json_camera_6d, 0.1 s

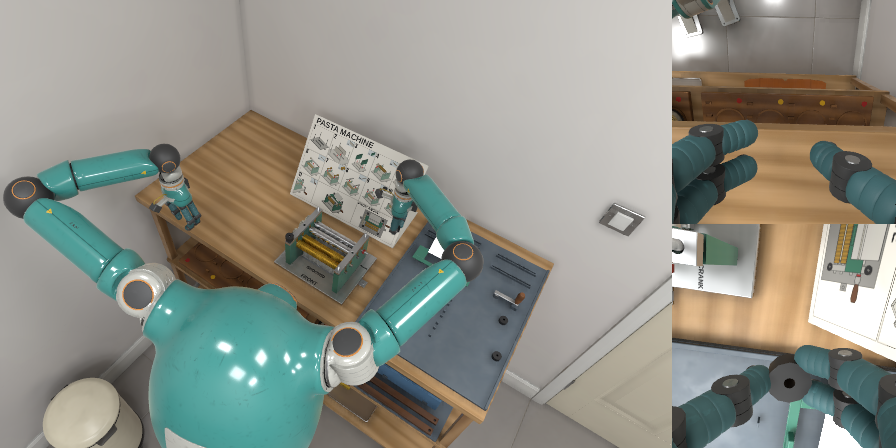R 182 10 1422, -6 62 78, 38 -71 59, 14, tips 0 -15 144, 12 14 146, -12 17 146. L -431 -13 1326, -5 63 77, -81 -48 34, 30, tips 0 24 145, 12 -23 147, -12 -23 147. Base. Camera 1249, 6 -63 -78
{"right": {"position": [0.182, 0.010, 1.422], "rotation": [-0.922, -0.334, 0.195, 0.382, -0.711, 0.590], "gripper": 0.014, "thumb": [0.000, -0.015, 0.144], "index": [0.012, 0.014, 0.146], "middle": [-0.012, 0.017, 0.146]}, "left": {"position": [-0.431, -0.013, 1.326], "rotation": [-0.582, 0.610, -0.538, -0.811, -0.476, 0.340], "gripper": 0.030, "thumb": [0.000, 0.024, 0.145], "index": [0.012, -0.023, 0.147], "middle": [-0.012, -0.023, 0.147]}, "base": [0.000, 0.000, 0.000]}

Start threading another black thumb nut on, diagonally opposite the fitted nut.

{"right": {"position": [0.137, 0.009, 1.403], "rotation": [-0.998, -0.037, -0.053, -0.004, -0.783, 0.622], "gripper": 0.000, "thumb": [0.000, 0.003, 0.136], "index": [0.012, 0.000, 0.140], "middle": [-0.012, 0.002, 0.140]}, "left": {"position": [-0.431, -0.013, 1.326], "rotation": [-0.582, 0.610, -0.537, -0.812, -0.476, 0.340], "gripper": 0.031, "thumb": [0.000, 0.025, 0.145], "index": [0.012, -0.024, 0.146], "middle": [-0.012, -0.024, 0.146]}, "base": [0.000, 0.000, 0.000]}
